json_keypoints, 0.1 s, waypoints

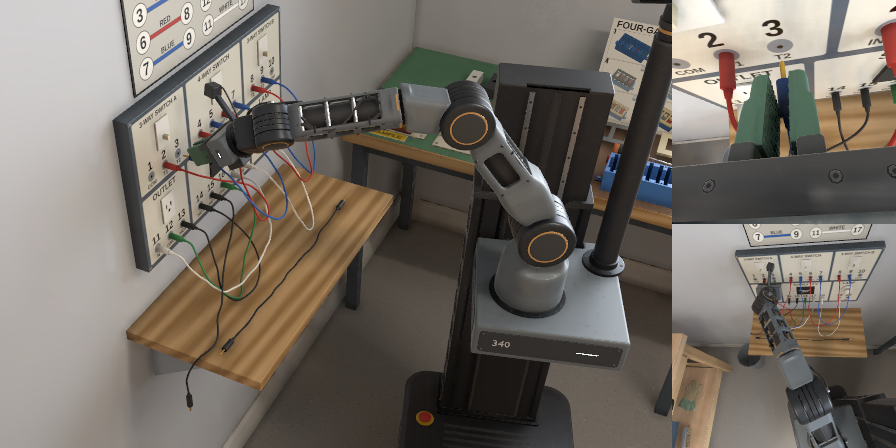R 108 -664 339, -23 -81 -54, -96 28 0, 11. Base. Camera 1388 -236 1213, -78 -10 -62, -15 99 3
{"arm": {"points": [135.5, -567.0, 403.1, 122.8, -668.6, 338.7, 92.9, -660.0, 338.5]}, "base": [0.0, 0.0, 0.000]}

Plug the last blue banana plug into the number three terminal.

{"arm": {"points": [135.6, -566.5, 403.2, 117.7, -666.7, 338.8, 98.2, -661.1, 338.7]}}
